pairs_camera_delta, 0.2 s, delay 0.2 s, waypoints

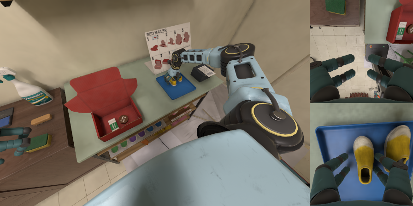R 125 -175 798, -8 46 89, 89 -36 27, 58, tips 19 -37 131, 19 37 131, -19 37 131, -19 -37 131. L -397 141 297, -2 57 82, 85 -42 31, 25, tips 19 20 110, 19 -20 109, -19 -20 109, -19 20 109. Base. Head -32 56. Camera 580, 3 -56 -82

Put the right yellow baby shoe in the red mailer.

R: position x=+0 y=+1 z=+2 rotation rx=+0.1 ry=-0.3 rz=+0.1 grip=-7 thumb thumb_x=+0 thumb_y=+6 thumb_z=+0 index index_x=+0 index_y=-6 index_z=+0 middle middle_x=+0 middle_y=-6 middle_z=+0 ring ring_x=+0 ring_y=+6 ring_z=+0 | L: position x=+0 y=+0 z=+0 rotation rx=+0.2 ry=+0.0 rz=+0.0 grip=-1 index index_x=+0 index_y=+0 index_z=+0 middle middle_x=+0 middle_y=+0 middle_z=+0 ring ring_x=+0 ring_y=+0 ring_z=+0 | base forward=+0 left=+0 turn_left=+0.0 | head pan=+0.2 tilt=+0.1
